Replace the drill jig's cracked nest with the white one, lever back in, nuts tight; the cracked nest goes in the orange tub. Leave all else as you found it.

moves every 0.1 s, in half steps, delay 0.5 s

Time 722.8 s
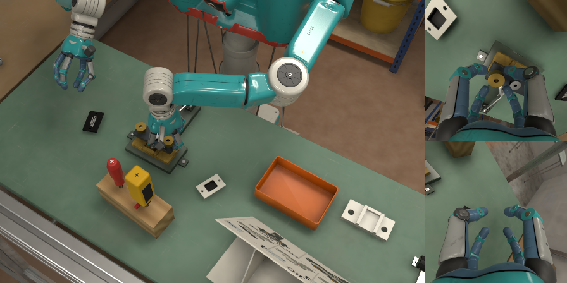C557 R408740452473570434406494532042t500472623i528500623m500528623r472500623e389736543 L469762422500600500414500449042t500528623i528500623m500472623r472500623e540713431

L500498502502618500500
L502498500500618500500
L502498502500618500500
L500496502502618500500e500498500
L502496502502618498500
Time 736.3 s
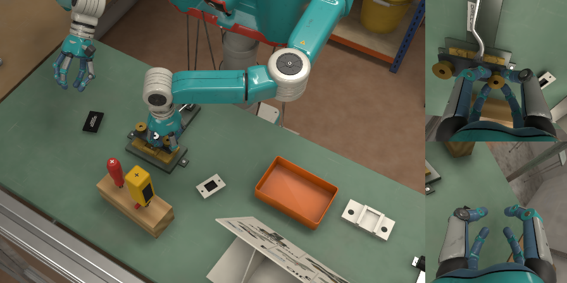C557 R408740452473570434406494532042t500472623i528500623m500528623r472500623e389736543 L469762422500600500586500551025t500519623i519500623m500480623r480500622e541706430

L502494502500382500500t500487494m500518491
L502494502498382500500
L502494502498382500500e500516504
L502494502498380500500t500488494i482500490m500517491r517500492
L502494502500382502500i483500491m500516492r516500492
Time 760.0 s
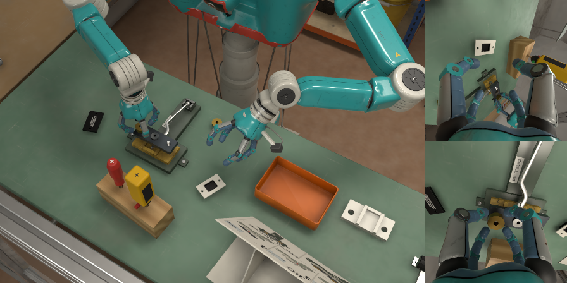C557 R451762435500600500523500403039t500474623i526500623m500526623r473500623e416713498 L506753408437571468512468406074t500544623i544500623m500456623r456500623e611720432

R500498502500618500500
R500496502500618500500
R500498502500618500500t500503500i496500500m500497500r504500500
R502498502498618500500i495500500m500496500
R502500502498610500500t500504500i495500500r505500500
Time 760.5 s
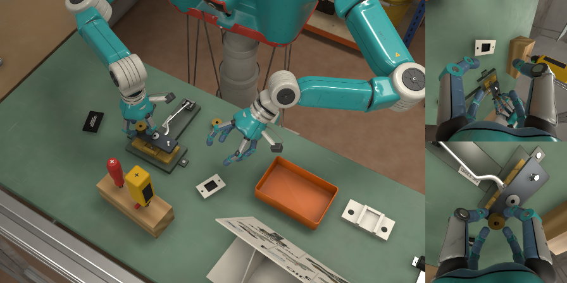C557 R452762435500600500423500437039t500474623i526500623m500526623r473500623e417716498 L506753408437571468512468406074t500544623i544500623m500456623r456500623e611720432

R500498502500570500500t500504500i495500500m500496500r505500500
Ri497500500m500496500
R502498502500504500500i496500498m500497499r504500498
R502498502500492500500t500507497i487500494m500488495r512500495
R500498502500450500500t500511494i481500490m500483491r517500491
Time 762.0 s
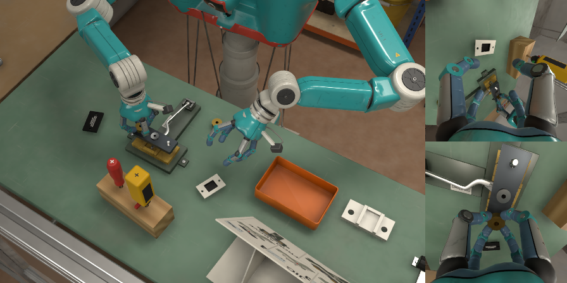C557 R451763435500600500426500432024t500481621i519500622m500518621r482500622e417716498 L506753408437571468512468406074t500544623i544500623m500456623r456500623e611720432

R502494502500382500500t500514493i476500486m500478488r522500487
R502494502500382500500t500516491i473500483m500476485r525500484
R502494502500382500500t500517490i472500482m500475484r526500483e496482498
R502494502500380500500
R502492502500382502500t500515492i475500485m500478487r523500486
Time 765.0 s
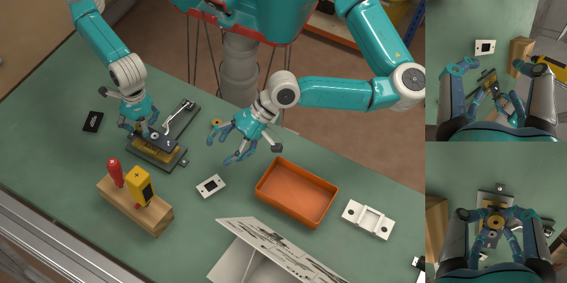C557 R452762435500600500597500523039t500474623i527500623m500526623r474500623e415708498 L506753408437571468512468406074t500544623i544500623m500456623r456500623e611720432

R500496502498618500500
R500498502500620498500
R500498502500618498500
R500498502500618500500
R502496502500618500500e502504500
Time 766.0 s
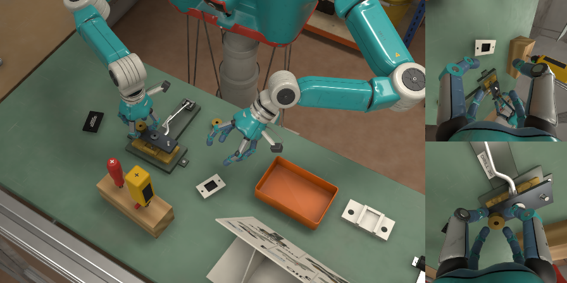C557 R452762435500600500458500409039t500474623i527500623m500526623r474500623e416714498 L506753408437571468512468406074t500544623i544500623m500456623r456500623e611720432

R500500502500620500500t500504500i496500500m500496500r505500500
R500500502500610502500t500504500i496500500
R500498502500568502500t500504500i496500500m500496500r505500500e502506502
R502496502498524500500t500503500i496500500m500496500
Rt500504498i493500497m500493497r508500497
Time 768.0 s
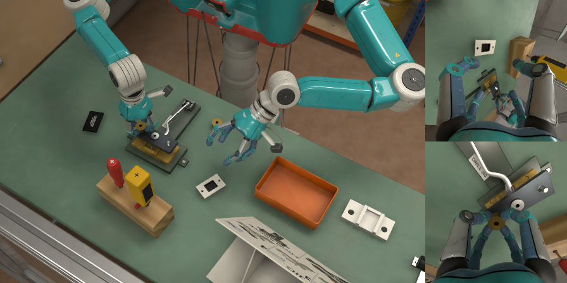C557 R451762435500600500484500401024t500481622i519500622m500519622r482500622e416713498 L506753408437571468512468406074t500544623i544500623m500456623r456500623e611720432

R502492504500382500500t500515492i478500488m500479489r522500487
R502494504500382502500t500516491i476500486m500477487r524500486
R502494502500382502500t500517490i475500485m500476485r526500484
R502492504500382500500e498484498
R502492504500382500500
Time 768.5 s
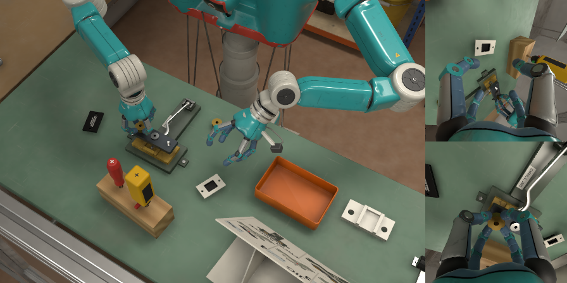C557 R451763435500600500582500443023t500482622i519500622m500518621r482500622e415710498 L506753408437571468512468406074t500544623i544500623m500456623r456500623e611720432

R502494502500382500500
R500492502500382500500
R500492502498382500500t500513493i480500489m500481490r520500489
R500492502498380500500t500505498i493500497m500493497r507500497
R500492502500390502500t500499500i501500500m500501500r499500500
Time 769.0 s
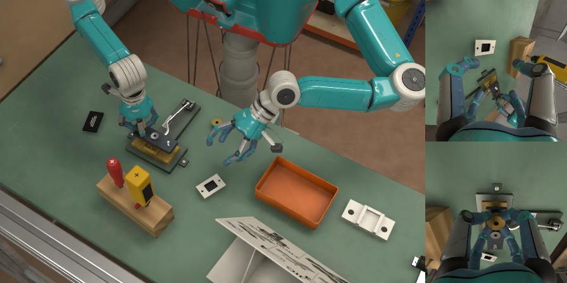C557 R451762435500600500587500549023t500482622i519500622m500518621r483500622e415707498 L506753408437571468512468406074t500544623i544500623m500456623r456500623e611720432

R500494502500432502500t500498500i502500500m500502500r498500500
R500494502500476500500t500497500i503500500m500503500r497500500
R500496502t500497500i503500500r497500500
R500498502500500500500m500502500
R502498502500508500500t500498500i502500500m500503500r496500500
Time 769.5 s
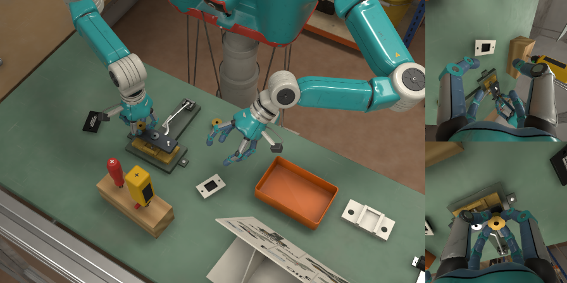C557 R451762435500600500496500600026t500480622i520500622m500519622r481500622e415706498 L506753408437571468512468406074t500544623i544500623m500456623r456500623e611720432

R502498502500548500500t500497501i502500501m500503501e500496500
R500496502500590500500i502500501m500503501r496500501
R500496502500608500500t500498501
R502498502500610500500i501500500m500502500
R500498500500612500500t500499500i501500500r499500500
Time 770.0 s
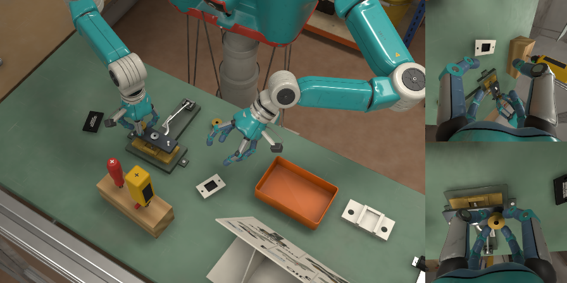C557 R451762435500600500488500599033t500477622i524500622m500523622r477500622e415706498 L506753408437571468512468406074t500544623i544500623m500456623r456500623e611720432

R500498502500612500500m500501500
R502496502498612500500e498504502
R502496502498612500500
R500496502500612500500
R500498502500612500500
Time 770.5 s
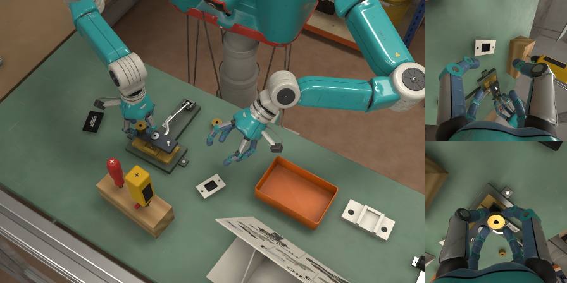C557 R451762435500600500574500567039t500474623i526500623m500526623r474500623e415707498 L506753408437571468512468406074t500544623i544500623m500456623r456500623e611720432

R502498502500612500500e502506500
R502498502500612498500
R500496502500612500500
R500498502500612500500
R502498500500612500500
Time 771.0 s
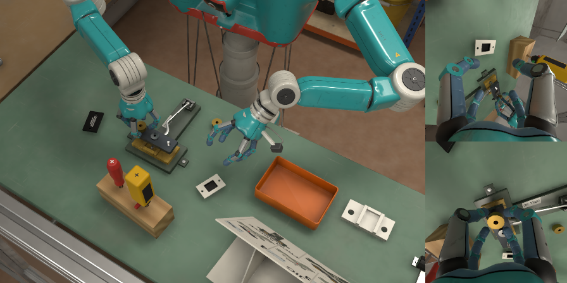C557 R451762435500600500595500468040t500473623i526500623m500526623r473500623e415709498 L506753408437571468512468406074t500544623i544500623m500456623r456500623e611720432

R500498502500612500500e502504500
R500498502498612500500
R500496502498612500500
R500498502500612500500
R502496502500612500500
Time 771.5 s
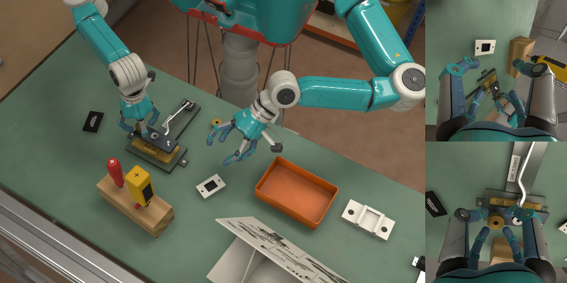C557 R452762435500600500518500402040t500473623i526500623m500526623r473500623e416712498 L506753408437571468512468406074t500544623i544500623m500456623r456500623e611720432

R502498502500612500500
R500498502498612500500
R500498502498612500500e502512502
R502498502500610500500t500504500i496500500m500496500r504500500
R502498502500610500500t500505500i495500500r505500500
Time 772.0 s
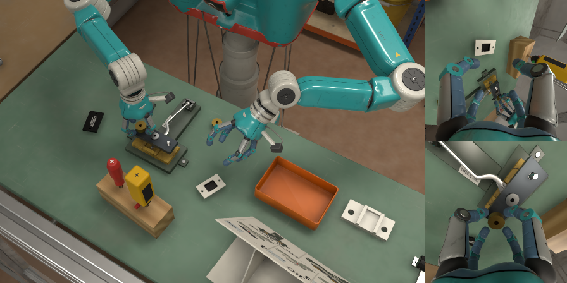C557 R451762435500600500423500436040t500473623i526500623m500526623r473500623e417715498 L506753408437571468512468406074t500544623i544500623m500456623r456500623e611720432

R500498502500604500500t500505500i495500500m500496500r505500500
R500498502500566500500t500504500i495500500m500496500r505500500
Rt500503499i496500499m500496499r504500499
R502498502500504500500t500510495i485500493m500486494r514500493
R500498502500492500500t500511494i483500491m500484492r516500492
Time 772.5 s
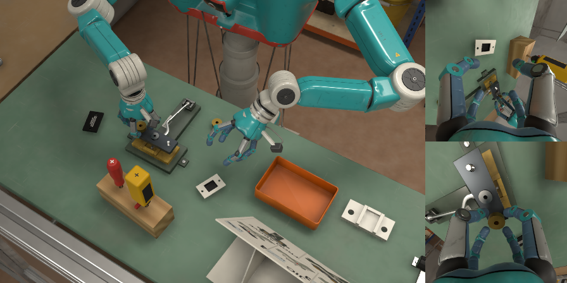C557 R452762435500600500406500535034t500476623i524500623m500524623r476500623e419719499 L506753408437571468512468406074t500544623i544500623m500456623r456500623e611720432

R500496502500452500500t500508496i486500493m500488494r512500494
R500494502498408500500t500510495i482500491m500485493r515500493
R500494502498388500500t500513494i479500489m500482491r518500491e488478498
R502494502500386500500
R502494502500386500500
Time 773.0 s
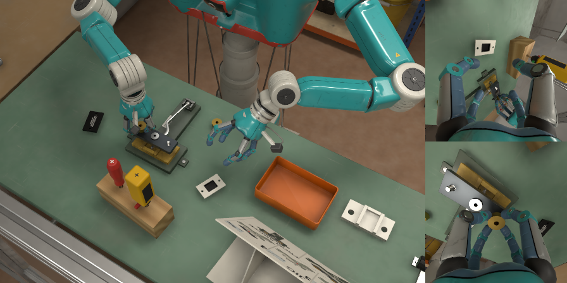C557 R452762435500600500420500559025t500481622i520500623m500519622r482500622e419721499 L506753408437571468512468406074t500544623i544500623m500456623r456500623e611720432

R502494502500386500500m500481490r518500490
R502494502500386500500
R502494502500384500500
R502494502500384500500t500514493i477500488m500479489r521500489e494480498
R502494502500384500500t500512494i480500490m500482491r518500491
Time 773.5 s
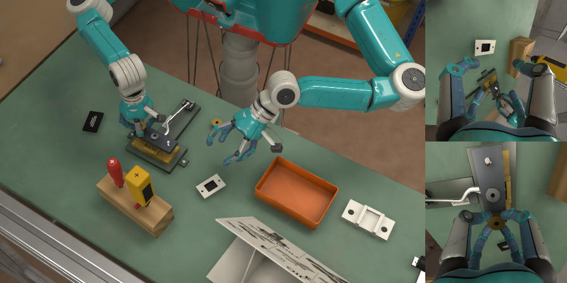C557 R451762435500600500406500466024t500481622i519500622m500519622r482500622e417716499 L506753408437571468512468406074t500544623i544500623m500456623r456500623e611720432

R502494502500386500500t500513494i479500489m500481490r519500490
R502494502500386500500
R502494502500386500500t500512494i481500490m500483491r517500491
R502494502500384500500t500513493i479500489m500481490r520500490
R502494502500384502500t500515492i477500487m500479488r522500488
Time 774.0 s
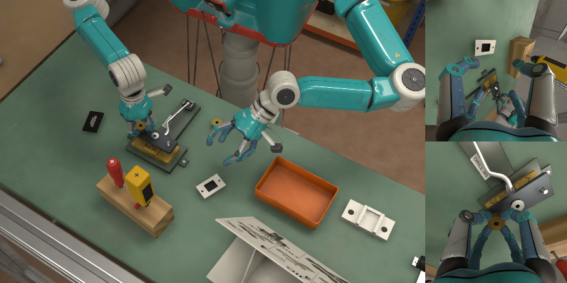C557 R451762435500600500487500401024t500481622i519500622m500519622r482500622e416712498 L506753408437571468512468406074t500544623i544500623m500456623r456500623e611720432

R502494502500384502500t500511495i482500491m500484492r516500492e498482498
R502494502500386500500
R502494502500386500500t500512494i481500490m500483491r517500491
R502494502500386500500t500513493i480500489m500482491r518500490
R502494502500384500500r519500490
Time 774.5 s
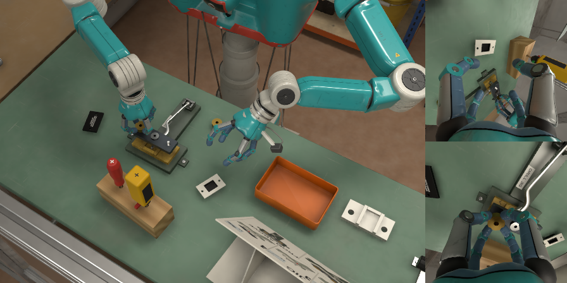C557 R451762435500600500582500442024t500481622i519500622m500519622r482500622e416710498 L506753408437571468512468406074t500544623i544500623m500456623r456500623e611720432

R502494502500384500500
R502494502500384500500
R500494502500384500500
R500496502500386500500t500515492i476500486m500479488r521500488e496488502
R500498502500386500500t500517491i474500484m500476486r524500486
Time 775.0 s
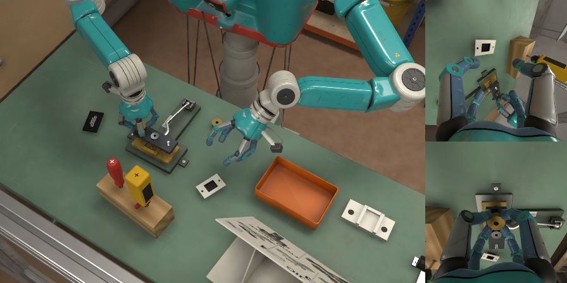C557 R451762435500600500589500545024t500481622i519500622m500519622r482500622e415707498 L506753408437571468512468406074t500544623i544500623m500456623r456500623e611720432

R500496502500392500500t500519489i471500481m500473483r527500483
R500496502500434500500m500474484
R500496502498478500500
Rt500516491i475500485m500477487r523500487
R502498502500500500500t500513494i480500489m500482491r518500491
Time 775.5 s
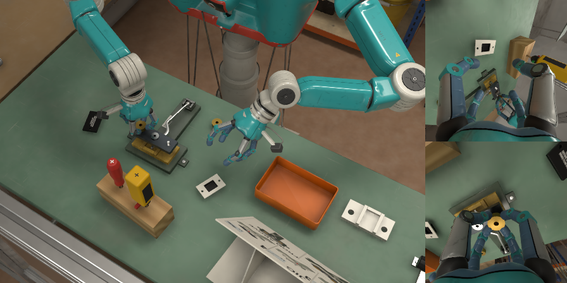C557 R451762435500600500501500600024t500482622i519500622m500519621r482500622e415705498 L506753408437571468512468406074t500544623i544500623m500456623r456500623e611720432

hold
R502496502t500512494m500483491r517500491
R500492502t500512494i481500490m500484492r516500492
R500486502t500511494i482500491 L498496502
R500480502t500511495i483500492m500485493r515500493 L490498504504500496500
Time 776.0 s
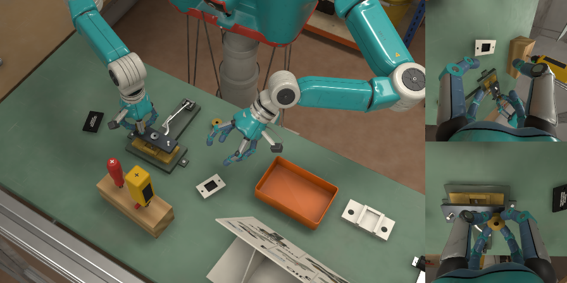C557 R451762435500600500472500596024t500482622i519500622m500519622r482500622e415705498 L506753408437571468512468406074t500544623i544500623m500456623r456500623e611720432

R500474504t500510495m500486493 L476500508508498490500
R496472512500504500500r514500493 L452502518514494482500e422496468
R490472526500510500500t500512494i481500490m500484492r516500492 L430506526520490472500
R480478546500518500500t500513493i479500488m500482490r518500490 L414504532526488464500
R474486564500526500500t500515492i477500487m500480489r521500489 L406500535528486460500
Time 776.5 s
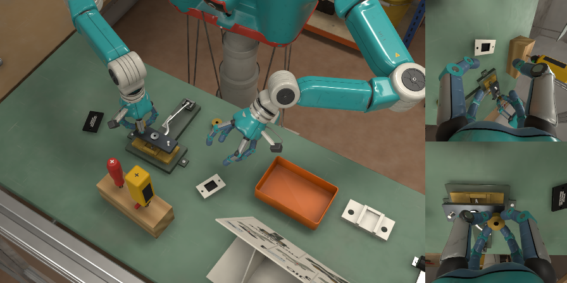C557 R451760435500600500472500596024t500481622i519500622m500519622r482500622e414704498 L506753409438572469512469406074t500544623i544500623m500456623r456500623e610720431

R468492580500534500500e434496554 L404496539528486456500
R464496590500538500500r520500489 L404494539526486456500
R464502590500540500500t500514493 L404492539522486462500
R466506584500540500500 L410494540518488468500
R472512570502540500500 L430504532512492476500
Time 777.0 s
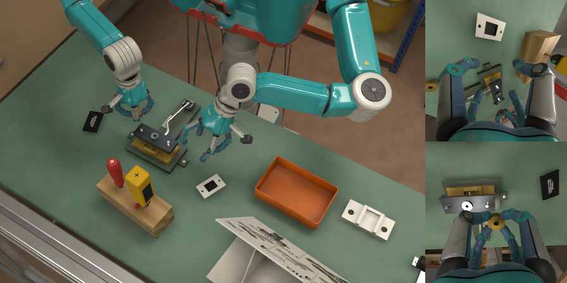C557 R447754444500600500485500599024t500481622i519500622m500519622r482500622e405702504 L486755416463591482515486402074t500544623i544500623m500456623r456500623e577718423

R478518558502540500500 L452516522506494486500
R484526544500536500500 L478522510502496494500
R488532534500530500500 L494520502
R492540522502522500500
R498546510502512500500 L502502500
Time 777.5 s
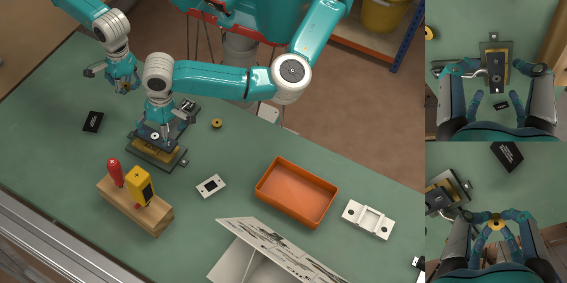C557 R438756467500600499522501597024t500481622i519500622m500519622r482500622e390703521 L463755426497600499523499403074t500544623i544500623m500456623r456500623e536709433

R500550504500506500500
R500550502
R500542502
R502534502
R500524500
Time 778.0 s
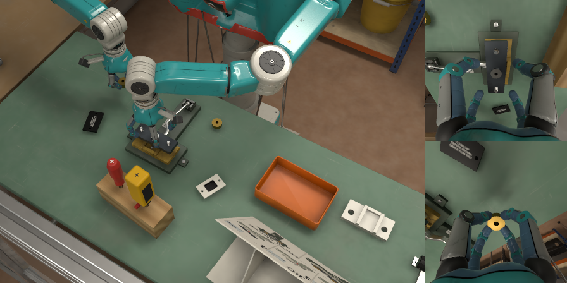C557 R435766475500600500546500589024t500481622i519500622m500519622r482500622e386709528 L460760428500600500525500403074t500544623i544500623m500456623r456500623e531710437

R500514502
hold
R502498502
hold
hold
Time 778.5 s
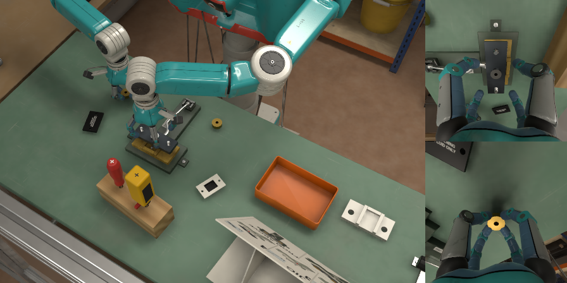C557 R435778475500600500547500588024t500481622i519500622m500519622r482500622e387715529 L460760427500600500525500403074t500544623i544500623m500456623r456500623e531710436

L500500502
Rt500511495i483500492m500485493r515499493 L500504502
Rt500504499i494500498m500495498r505500498 L500510502
Rt500499500i501500500m500501500r499500500 L500514502502502500500
Rt500498500i502500500m500502500r498500500 L500520504
Rt500497500i503500500m500503500r497500500 L500524504t500496500i496500500m500504500r504500500
Rt500496500i503500500m500504500r496500500 L500520502t500488500i488500500m500512500r512500500
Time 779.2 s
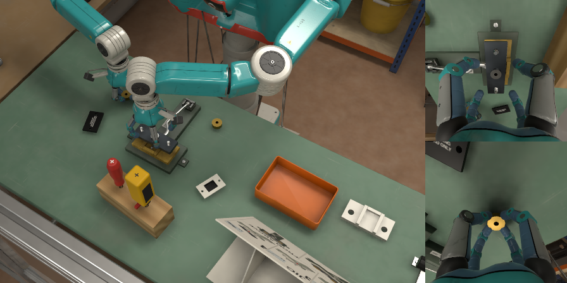C557 R435779475500600500547500589024t500481622i519500622m500519622r482500622e387715529 L460760427500600500525500403074t500544623i544500623m500456623r456500623e531710437

Rt500495500i506500500m500506500r494500500 L502512502t500488500i488500500m500512500r512500500
Rt500495500m500505501r494500501 L502506502t500489500i489500500m500511500r511500500
Lt500496498i494500498m500506498r506500498
Rm500502501 Lt500490496i485500495m500515495r516500495
Lt500483493i476500491m500524490r524500491
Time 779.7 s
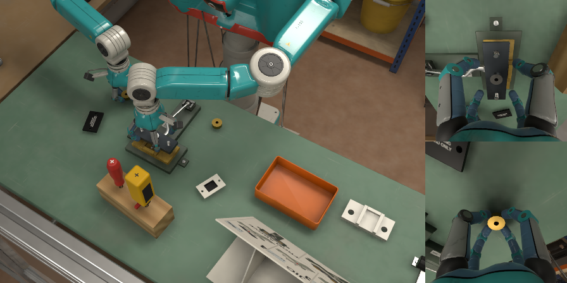C557 R435779475500600500547500589030t500478623i522500623m500522622r479500622e387715529 L459766428500600501524501403070t500542623i543500623m500458623r457500623e531713438

Rr499500500 Lm500523491
Lt500484495
Lm500522492
hold
hold
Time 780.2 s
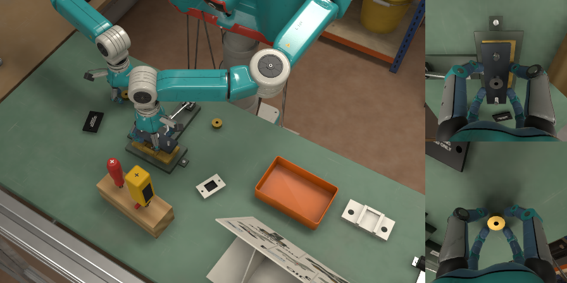C557 R435779475500600500547500589041t500473623i528500623m500527623r473500623e387715529 L460768428500600500524500403054t500534623i534500622m500466623r465500623e531713438

R500490500 L500490502
R500480502 L500482502
R502462502 L500466500
R502448502500502500500t500503500i496500500m500496500r504500500 L502452500
R502438502500510500500t500504500m500495500r505500500 L508444502
R506434500500522500500i496500500m500495500r505500500 L518446500
R510440496500542500500t500504500i495500500m500496500r505500500 L546460492
R514448492500564500500t500501500i498500499m500498499r502500499 L576478488
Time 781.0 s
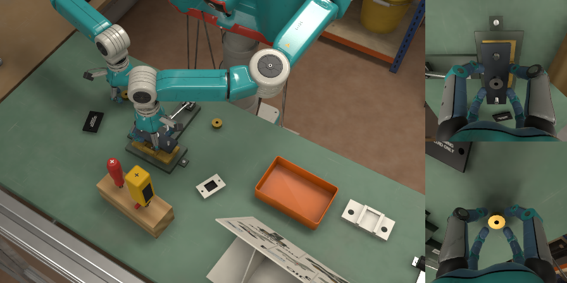C557 R435776475500600500547500589042t500472623i528500623m500528623r472500623e387713529 L459766428500600501524501403053t500534622i534500622m500467622r466500622e531712437

R522458488500580500500t500506498i490500496m500490496r510500496e510482478 L598488485
R528466484500590500500t500501500i497500499m500496499r504500499 L606492485
R532476478500594500500t500507497i490500496m500489496r511500496 L606498485
R538484476500594500500t500499501i503500502m500504502r496500502 L600502485e600496477
R544492472498596500500t500503499i496500499m500496499r504500499 L586508486e588492484
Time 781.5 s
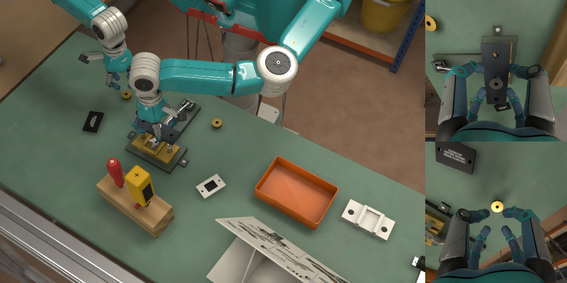C557 R436761474500600500567500574031t500477623i523500623m500522623r478500623e387706526 L466755426500600500524500403053t500534622i534500622m500467622r466500622e541709430

R546496468498596500500t500497502i506500503m500507503r494500503 L572514490
R546498468500596498500i504500502m500505502 L556524494
R546496468498596498500r495500502 L542530494
R546498468498596500500 L526538496
R546498470500592500500 L514544500500502500500
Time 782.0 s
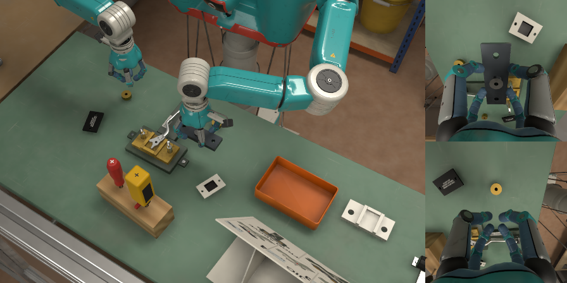C557 R444754468500600500600500498021t500482621i516500621m500516621r484500621e393705517 L494755421500600500524500403053t500534622i534500622m500467622r466500622e568710422

R548496470500584500500 L506550500
R548496468498574500500 L500552502
R544500470498554500500 L500546502i478501492m499522492r523501492
R540506474500532500500 L500536502
R528520482500514500500 L500524502i478501492m499522492r523501492
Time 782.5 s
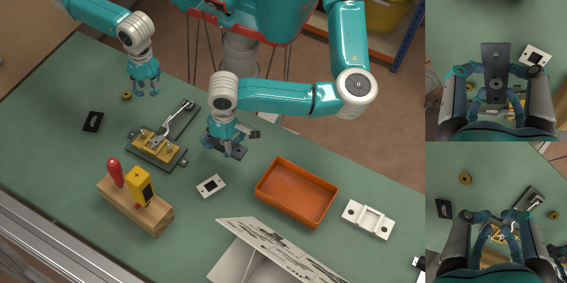C557 R457754458500600500560500420027t500480623i520500623m500520623r480500623e404708505 L506765419500600501524501403053t500534622i534500622m500467622r466500622e578715423

R516532490 L500512502i478501492m499522492r523501492
R506536498 L500502504i478501492m499522492r523501492
R502534502 Li478501492m499522492r523501492
R502526502 Li478501492m499522492r523501492
R502514502 Li478501492m499522492r523501492
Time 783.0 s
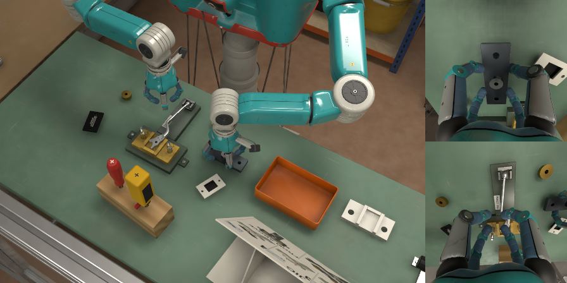C557 R469755450500600501513501401028t500479623i520500623m500521623r480500623e416710498 L506779419500600501523501403053t500534622i534500622m500467622r466500622e578721424

R500506502 Li478502492m499522492r523502492
Li478502492m499522492r523502492
Li478502492m499522492r523502492
Li478502492m499522492r523502492
Li478502492m499522492r523502492
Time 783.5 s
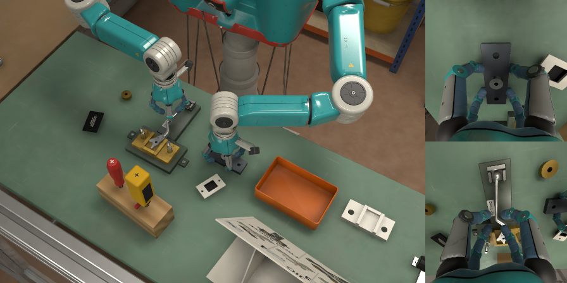C557 R470764449500600500513500401028t500479623i520500623m500521623r480500623e417714498 L506780419500600500523500403053t500534622i534500622m500467622r466500622e578722425

Li478502492m499522492r523502492
Li478502492m499522492r523502492
Li478502492m499522492r523502492
Li478502492m499522492r523502492
R502500502 Li478502492m499522492r523502492
R500504502 L502500502t500488497i483501495m499517495r518501495
R500510502 Lt500496499i494501499m500506499r506501499
R500514502 Lt500501500i501500500m500499500r499500500
R502522502e498506502 Lt500502500i502500500m500498500r498500500
R500524502498498500500t500504500i496500500m500496500r504500500 Lt500503500i503500500m500497500r497500500
R500518500m500495500r505500500 Lt500504500i504500500m500496500r497500500
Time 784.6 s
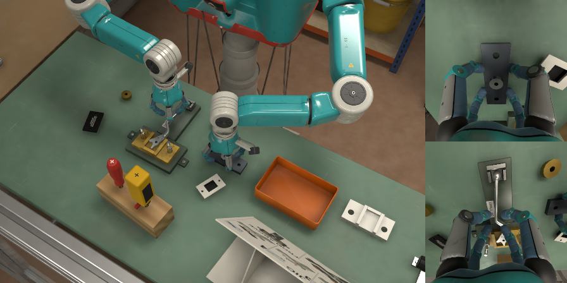C557 R470766449500600500513500401028t500479623i520500623m500521623r480500623e417715498 L506780419500600500523500403053t500534622i534500622m500467622r466500622e578722425

R500512502t500505500i495500500m500495500r505500500 L500498502t500508500i508500500m500491500r492500500
Rt500505500i495500500m500495500r506500500 Lm500491500r491500500
R500500502t500504500i495500500m500495500r506500500 Lt500504500r491500500
Rt500505500i495500500m500494500r506500500 Lm500495500
Rt500505500i495500500m500494500r505500500 Li501500501m500499501r496500501
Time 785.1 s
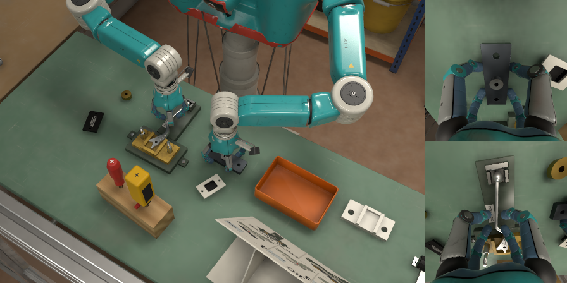C557 R470771449500600500513500401024t500481623i519500623m500519623r481500623e417717499 L506780419500600500523500403060t500537623i537500622m500464623r462500623e578722425

Rt500501500i498500499m500497499r503500499
Rt500506496i490500494m500489493r511500493
Rt500512492i481500488m500480487r520500487 Lr500500501
Rt500515490i477500485m500477484r523500484
Ri479500486 Lr501500500
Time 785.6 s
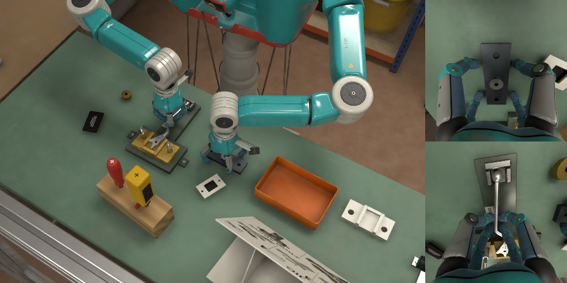C557 R470773449500600500514500401011t500488623i513500624m500513624r489500624e417717499 L506780420500600500523500403076t500544623i544500623m500455623r453500622e578722425

Lr501500500
R502494500 L502498500m500501500r502500500
R502488500 L502492500
R502478502 L502482500r503500500
R500462502 L500462502
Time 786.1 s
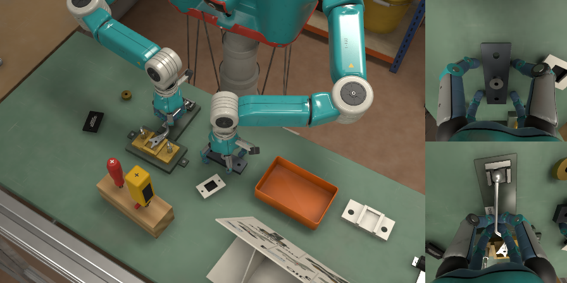C557 R470773449500600500514500401006t500490622i510500622m500510622r491500622e417718499 L506780420500600500523500403075t500544623i545500623m500455624r452500624e578722425

R500446502 L500448502
R500436502 L500440502
R496434504 L498436502t500505501i504500500m500496500r496500500
R476448518 L488438504t500512501i512500500m500488500r489500500
R452464530 L478446506t500511500
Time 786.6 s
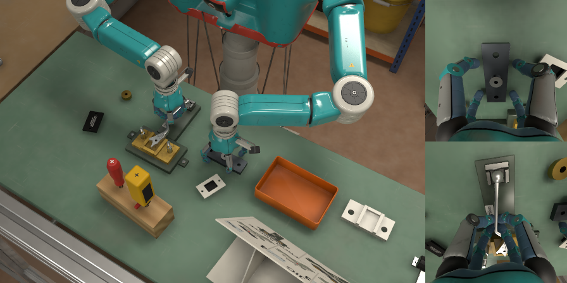C557 R470769449500600500513500401006t500490622i510500622m500510622r491500622e416715499 L506776419500600501523501403075t500544623i545500623m500456624r455500624e578720424

R428482544 L462454508
R414492552 L448462510m500497499
R408498555 L436472512498498500500
R408498553 L424480514
R416498550 L412488514
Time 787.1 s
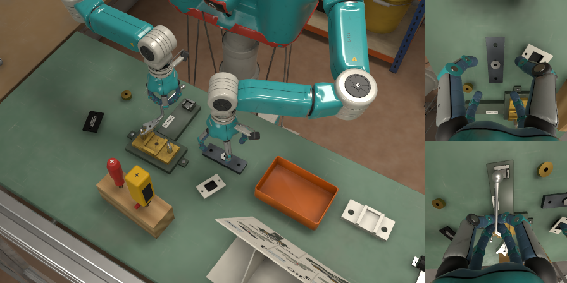C557 R464755452500600500514500401006t500490622i510500622m500510622r491500622e411709501 L504761420500600501523501403093t500554624i553500624m500447624r447500624e575713422

R426496544e450488566 L402494515500500500500
R440496536 L398498517
R454498530 L402500517
R470498520 L418506514
R482496512 L438518510
